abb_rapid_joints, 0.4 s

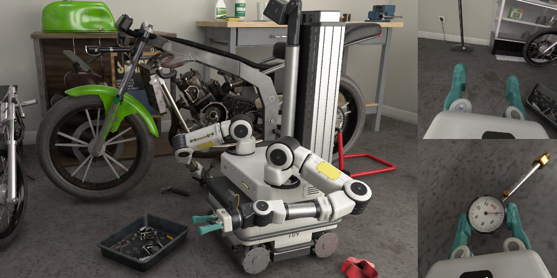R joints 24 105 -46 94 22 6 -84, 38 -591 35, -59 -50 -64, -64 77 -1, 63. L joints 129 108 68 138 -4 -8 59, 428 336 336, 99 -10 -7, -11 -99 -12, 72. Torso joints 16. Camera 767 1321 910, -34 -90 -29, -94 35 1
T_ROB_R: MoveAbsJ [23.7,105.2,-46.4,93.8,22.4,5.6,-83.7], vmax, fine, tool0;
T_ROB_R: g_MoveTo 62.7;
T_ROB_L: MoveAbsJ [129.3,107.8,67.5,138.3,-4.1,-7.8,59.2], vmax, fine, tool0;
T_ROB_L: g_MoveTo 72.0;
Set_torso [15.8];

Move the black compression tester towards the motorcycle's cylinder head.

T_ROB_R: MoveAbsJ [6.2,102.2,-43.5,102.0,29.4,12.4,-80.9], vmax, fine, tool0;
T_ROB_R: g_MoveTo 52.8;
T_ROB_L: MoveAbsJ [129.3,107.9,67.5,138.3,-4.1,-7.7,59.1], vmax, fine, tool0;
